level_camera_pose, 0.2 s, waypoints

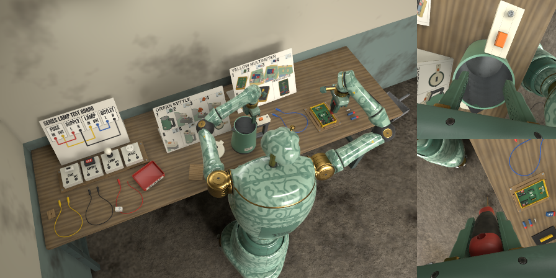R 575 1443 1049, 0 100 0, -14 0 99, 32. L 180 1606 1112, 3 100 0, 42 -1 -91, 54. Base. Camera 1862, -3 85 52, 100 3 0
R644861512500600500486500599032 L545901528503600500542499409054 B500500500

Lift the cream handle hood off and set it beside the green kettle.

R644861512500600500486500599000 L557902532501600500536499407054
